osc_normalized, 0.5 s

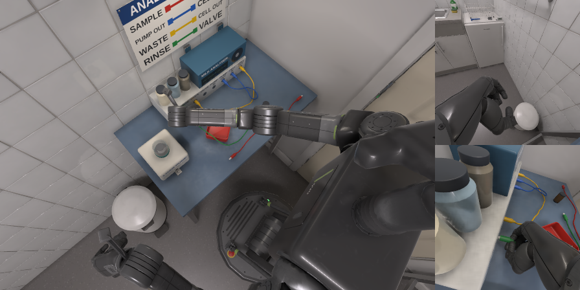R 591 -119 22, 39 8 -92, -28 -94 -20, 0, tips 17 53 96, 20 48 108, 7 45 63, -10 43 56, -22 42 51. L 420 383 199, 53 -28 -80, -25 -95 17, 9, tips 18 -30 107, 17 -65 108, 6 -44 74, -10 -40 66, -21 -39 60. Base. Camera 180 211 958, 22 -30 -93, -79 -61 1

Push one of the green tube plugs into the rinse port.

[0.046, 0.004, 0.023, 0.000, 0.000, 0.000, 0.99, 0.000, 0.000, 0.000, 0.000, 0.000, 0.000, 0.000, 0.000, 0.000, 0.000, 0.000, 0.000, 0.000, 0.000, 0.000, -0.005, 0.001, 0.001, 0.000, 0.000, 0.000, 0.80, 0.000, 0.000, 0.000, 0.000, 0.000, 0.000, 0.000, 0.000, 0.000, 0.000, 0.000, 0.000, 0.000, 0.000, 0.000, 0.000, 0.000, 0.000]
